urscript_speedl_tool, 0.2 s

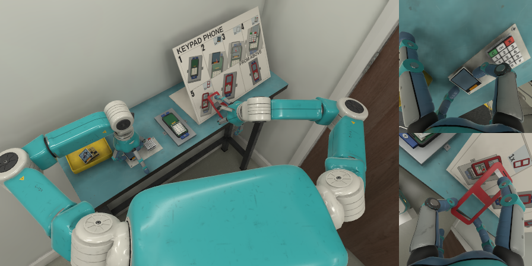R 130 786 636, -32 79 52, 80 -8 60, 42, tips 0 -27 122, 75 0 121, 0 28 123, -75 0 121. L -206 843 498, 0 100 0, 74 0 67, 37, tips 0 25 111, 96 0 109, 0 -25 112, -96 0 109. Base. Camera 855, 3 82 58, 100 -4 0

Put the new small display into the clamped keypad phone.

speedl(in_tool([0.000, 0.000, 0.000, 0.00, 0.00, 0.00]), a=5) # right
rq_move(201) # right
set_thumb([0.000, 0.000, 0.000]) # right
set_index([0.000, 0.000, 0.000]) # right
set_middle([0.000, 0.000, 0.000]) # right
set_ring([0.000, 0.000, 0.000]) # right
speedl(in_tool([0.000, 0.000, 0.000, 0.00, 0.00, 0.00]), a=5) # left
rq_move(202) # left
set_thumb([0.000, -0.024, -0.001]) # left
set_index([0.000, 0.000, 0.000]) # left
set_middle([0.000, 0.031, 0.000]) # left
set_ring([0.000, 0.000, 0.000]) # left
set_base([0.000, 0.000, 0.00])
